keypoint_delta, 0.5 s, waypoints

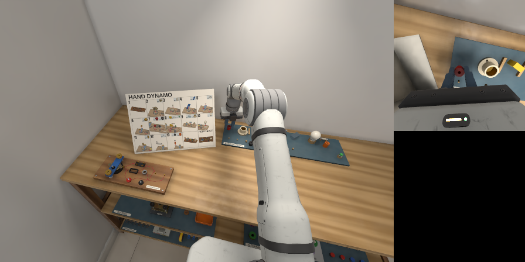R 178 678 715, 0 100 0, 100 0 7, 23. Base. Camera 730, 0 71 71, 100 0 0

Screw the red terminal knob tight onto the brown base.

R469465440525500490471500509
